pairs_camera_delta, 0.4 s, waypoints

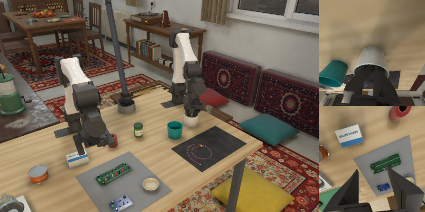R -252 157 980, 1 86 51, 89 -24 38, 75. L 162 59 1322, 5 97 23, 97 -10 20, 21. Camera 731, 0 -87 -49

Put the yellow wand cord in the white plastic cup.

R: position x=+0 y=+0 z=+0 | L: position x=-1 y=-7 z=+3 rotation rx=+1.6 ry=-0.2 rz=+0.3
